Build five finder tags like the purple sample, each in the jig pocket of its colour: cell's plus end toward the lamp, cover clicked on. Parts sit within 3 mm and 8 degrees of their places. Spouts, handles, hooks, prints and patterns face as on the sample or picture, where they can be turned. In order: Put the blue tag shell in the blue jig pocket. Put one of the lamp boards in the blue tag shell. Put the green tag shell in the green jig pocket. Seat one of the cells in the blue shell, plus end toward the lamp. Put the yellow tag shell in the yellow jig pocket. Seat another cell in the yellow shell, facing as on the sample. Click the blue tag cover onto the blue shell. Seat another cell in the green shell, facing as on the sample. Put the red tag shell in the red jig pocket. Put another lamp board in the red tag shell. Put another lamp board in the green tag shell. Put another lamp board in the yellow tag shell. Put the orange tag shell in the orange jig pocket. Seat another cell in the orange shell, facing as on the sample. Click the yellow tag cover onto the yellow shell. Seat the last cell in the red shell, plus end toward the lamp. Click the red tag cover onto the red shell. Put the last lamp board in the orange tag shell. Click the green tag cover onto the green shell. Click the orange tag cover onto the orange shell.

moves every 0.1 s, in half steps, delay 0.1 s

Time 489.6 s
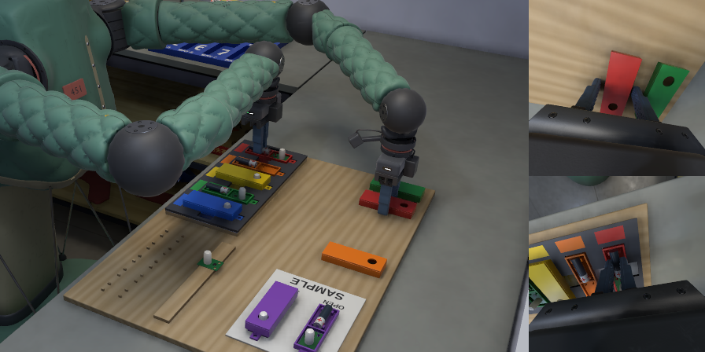C530 R506681589500600500543500590012e458622474 L574685540500600500544500590056e532622660

R498500502500500500510 L500496500500500500475
R498500502500500500508
hold
hold
R498494502
R498484502
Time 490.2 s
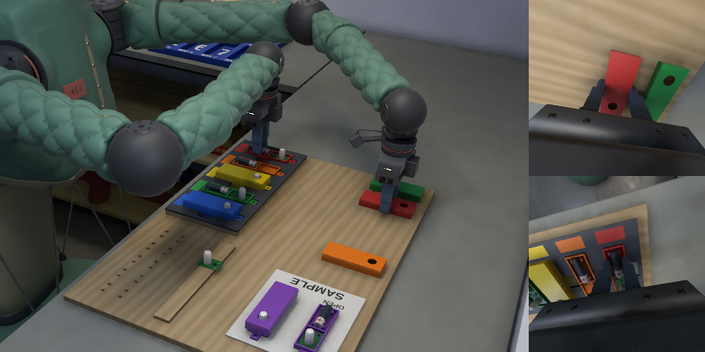C530 R506680589500600500543500590020e458622474 L574685540500600500544500590042e532622660

R498478502
R498480502
R498488502
hold
hold
